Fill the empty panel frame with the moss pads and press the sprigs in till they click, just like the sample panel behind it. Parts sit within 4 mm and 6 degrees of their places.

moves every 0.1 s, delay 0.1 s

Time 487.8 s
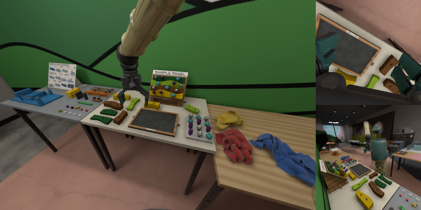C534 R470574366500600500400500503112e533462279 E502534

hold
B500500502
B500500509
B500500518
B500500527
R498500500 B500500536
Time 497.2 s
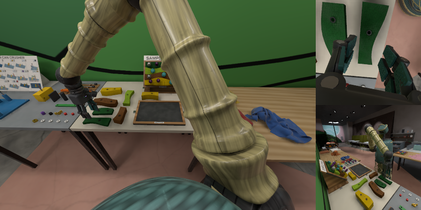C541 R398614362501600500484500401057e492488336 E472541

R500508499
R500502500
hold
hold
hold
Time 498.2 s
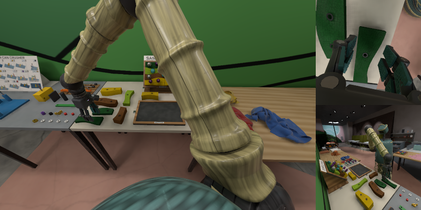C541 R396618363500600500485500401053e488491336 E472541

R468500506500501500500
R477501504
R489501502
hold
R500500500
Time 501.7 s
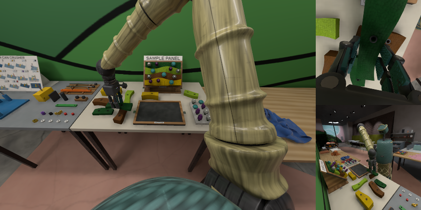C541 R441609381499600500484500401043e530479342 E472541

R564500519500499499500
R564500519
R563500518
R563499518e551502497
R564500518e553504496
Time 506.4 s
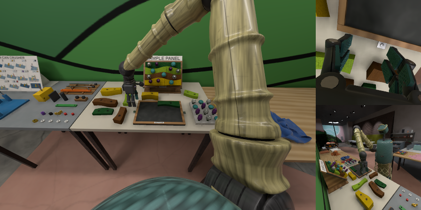C541 R450616392501600500496500400071e533487350 E472541

R435500490501497501500e452511502
R435500490501497501500e452513500
R435500490500498501500
R437500490500498501500
R446504491
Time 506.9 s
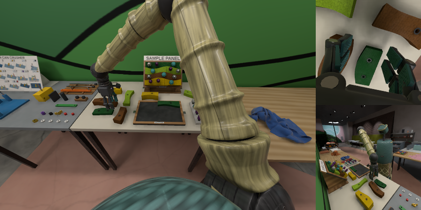C541 R414616387500600500500500400071e506494350 E472541

R457508493500499501500
R475507496
R489505499
hold
hold
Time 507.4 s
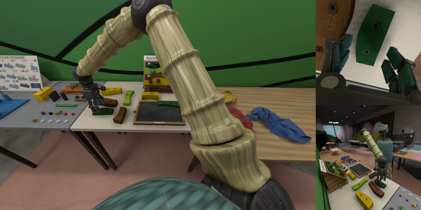C541 R398619384500600499502499400071e495499349 E472541

hold
R501504501
R501509501
R501512500501500500500
R500513500
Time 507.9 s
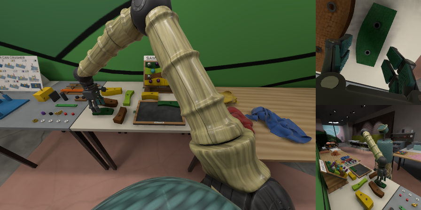C541 R398621384500600500502500400071e494500349 E472541

R500512499
R500510500
R500507500e501505505
R500504500e502504504
Re501502502
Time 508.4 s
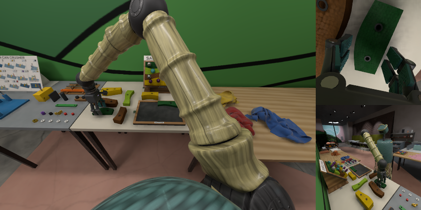C541 R398627384500600500502500400071e493503351 E472541

hold
hold
R500500500500500500477
hold
hold
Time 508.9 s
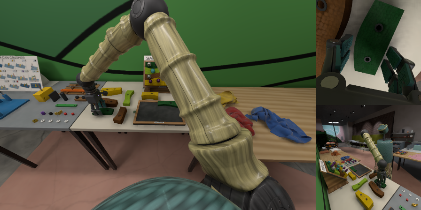C541 R398627384500600501502501400059e493503351 E472541

hold
R500495500
R501487500500501500500
R505476500500506500500
R511465502500513500500
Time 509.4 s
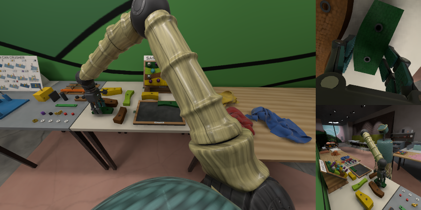C541 R399622384499600501498501400059e495500349 E472541

R521467504500522500500
R531479505500533500500
R538492507499541500500
R543497508499545499500
R546499509500547499500
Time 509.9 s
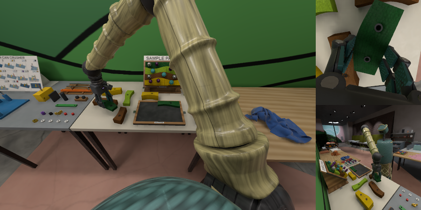C541 R417612388499600500438499421059e503485339 E472541

R547499509500547499500e508479479
R547499508500547499500e507481480
R547500509500547499500
R546500509500547499500
R545499508500547499500
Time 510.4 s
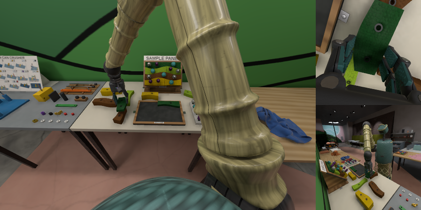C541 R442612393499600500400499500059e506475328 E472541

R546499508500547499500
R547500509500547499500
R546500509500547499500
R546500509500547499500
R545500508500546499500e494497490
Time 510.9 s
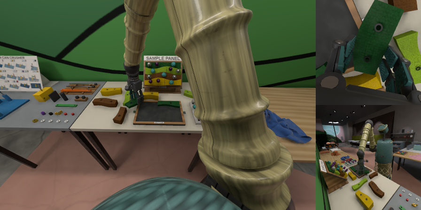C541 R468612397500600500438500579059e502471318 E472541

R543502507500545500500e493500493
R537507507500539500500e489503498
R528515505500531499500e488507504
R517516503500520499500e490508507
R509511502500510499500e493506504
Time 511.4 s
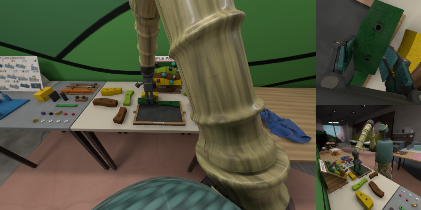C541 R486618401499600500499500600059e499472319 E472541

R504503500500504499500
hold
R499500500
hold
R500500500
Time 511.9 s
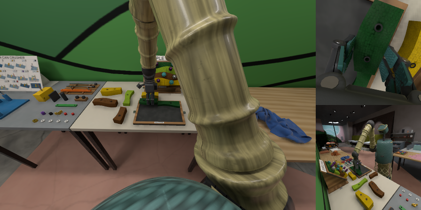C541 R487618401500600500503500600059e497473319 E472541

R500501499
R500502500
R499504500
R499505500
R500505500
